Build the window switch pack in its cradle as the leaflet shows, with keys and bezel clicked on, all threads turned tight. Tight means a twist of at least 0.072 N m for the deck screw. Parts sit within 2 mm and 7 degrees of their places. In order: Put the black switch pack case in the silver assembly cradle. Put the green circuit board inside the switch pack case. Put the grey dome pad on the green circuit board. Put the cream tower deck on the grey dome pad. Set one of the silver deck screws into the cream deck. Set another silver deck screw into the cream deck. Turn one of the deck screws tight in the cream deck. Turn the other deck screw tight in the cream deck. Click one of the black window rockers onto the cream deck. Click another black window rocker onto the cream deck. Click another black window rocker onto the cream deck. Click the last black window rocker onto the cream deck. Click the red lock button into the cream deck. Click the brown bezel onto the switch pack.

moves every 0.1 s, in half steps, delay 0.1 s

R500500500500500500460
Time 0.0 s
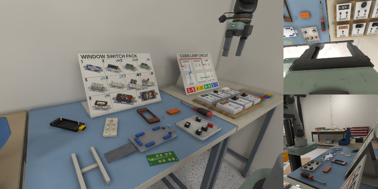C521 R603512416500600500583500556110e588439328

R494500499500500500460
R483500495500498500466
R461500490500496500500
R438500486500492500500
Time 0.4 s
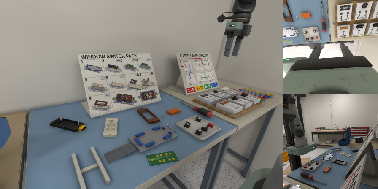C521 R597512415500600500581500558064e587438327

R418500482500490500500
R405500477500490500500
R395500475500488500500
R395500475500488500500
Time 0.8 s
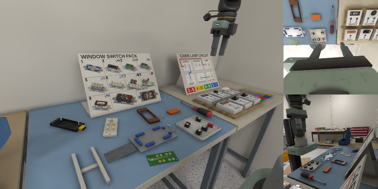C521 R576512410500600500576499565064e580435322

R397498474500488500500
R395500473500488502500
R395500475500488502500
R397500476498488500500
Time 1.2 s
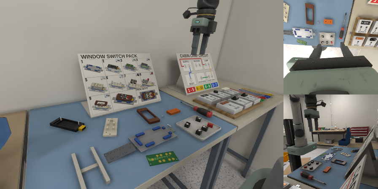C521 R555512405500600500571500571064e574433318

R397498476500488500500
R395500475500488500500
R397500476500488500500
R395500475500488502500
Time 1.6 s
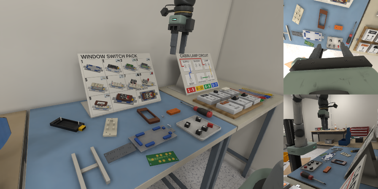C521 R529512399500600500563500578064e568434319

R395500473500488502500
R397502476500488500500e475510522
R397508476500488500500
R397518476500488502500
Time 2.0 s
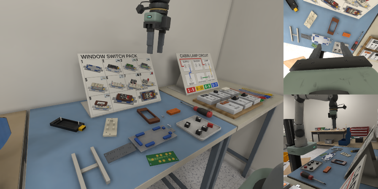C521 R507513393500600500556500583064e562436323

R395536475500488500500
R395556475500488500500
R395572475500488502500
R395580475500488502500
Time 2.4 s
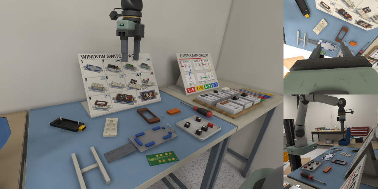C521 R483526388500600500548500588064e551442331

R397584476500488500500
R397586476502488500500
R397584476502488502500
R397584476500490502500
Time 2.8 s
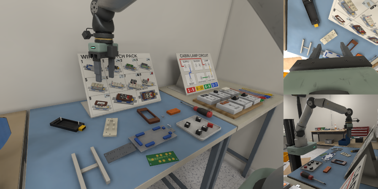C521 R463542383500600500540500591064e535453339

R397586476500490500500
R397586476502488500500
R403584477502488502500
R414584481500490502500e433586509
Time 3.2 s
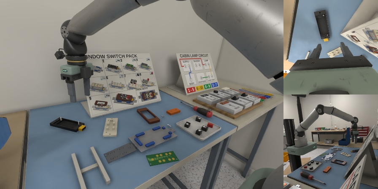C521 R438564377500600500532500595064e517471342

R437580488500492500500e445580508
R461570492
R480550496502498502500
R492532498
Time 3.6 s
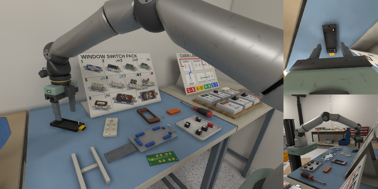C521 R430577375500600500529500596064e508484343

R500518502
hold
hold
hold
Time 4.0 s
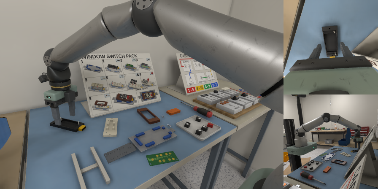C521 R430579375500600500529500596064e508485343

hold
R502506500
R504512501500500498500
R504522503
R502526500
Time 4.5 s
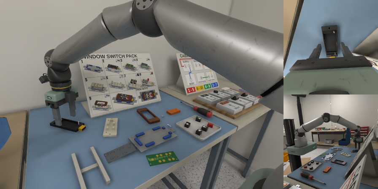C521 R431581376500600500529500596064e507487343

R500522500
R500516500
hold
hold
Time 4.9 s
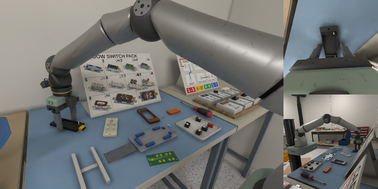C521 R431585376501600500529500596064e506489344

R500500498500500500479
hold
R500500500
hold
